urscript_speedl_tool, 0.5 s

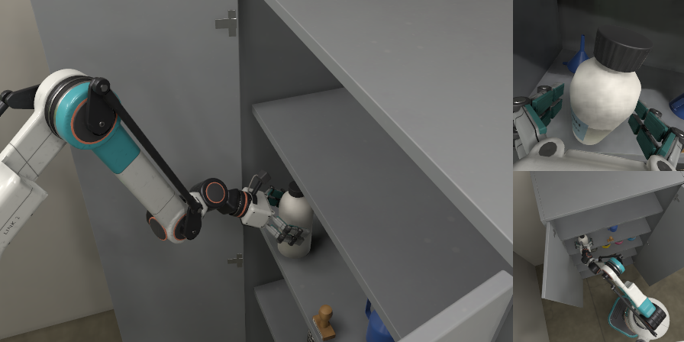R 100 946 977, 84 50 21, 25 0 -97, 120. Camera 1050, 0 63 78, 100 0 0

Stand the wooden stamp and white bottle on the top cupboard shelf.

speedl(in_tool([0.001, 0.000, 0.002, 0.00, 0.00, 0.00]), a=5)
rq_move(0)
